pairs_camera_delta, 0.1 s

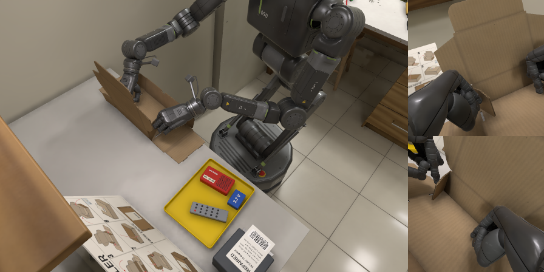R -275 -111 1086, 9 72 68, -43 65 -63, 0, tips 21 44 80, 17 51 125, 6 43 74, -10 40 66, -22 39 60. L -171 -35 988, -63 47 62, 62 -17 76, 0, tips 21 -44 81, 17 -46 124, 6 -43 74, -10 -40 66, -22 -39 60. Base. Camera 1664, 1 -58 -81

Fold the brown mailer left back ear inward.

R: position x=+2 y=+5 z=+12 rotation rx=+1.0 ry=+0.5 rz=-0.4 thumb thumb_x=+0 thumb_y=+0 thumb_z=+0 index index_x=-2 index_y=+6 index_z=+1 middle middle_x=+0 middle_y=+1 middle_z=+0 ring ring_x=+0 ring_y=+0 ring_z=+0 little little_x=+0 little_y=+0 little_z=+0 | L: position x=-34 y=-4 z=+12 rotation rx=-5.3 ry=+1.1 rz=-1.4 thumb thumb_x=+0 thumb_y=+0 thumb_z=+0 index index_x=-1 index_y=-3 index_z=+1 middle middle_x=+0 middle_y=+0 middle_z=+0 ring ring_x=+0 ring_y=+0 ring_z=+0 little little_x=+0 little_y=+0 little_z=+0 | base forward=+0 left=+0 turn_left=+0.0
